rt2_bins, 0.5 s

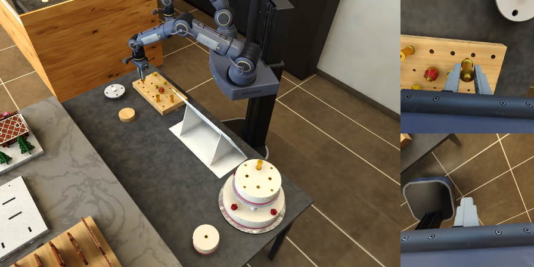R 353 -419 203, 0 0 -100, 0 -100 0, 0. L 575 -103 135, 0 0 -100, 45 -89 0, 22. Base. Camera 567 1359 1235, -15 -65 -75, -97 22 0

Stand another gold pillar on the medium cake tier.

0 128 128 128 128 128 128 254 103 211 162 128 129 126 254 128 128 128
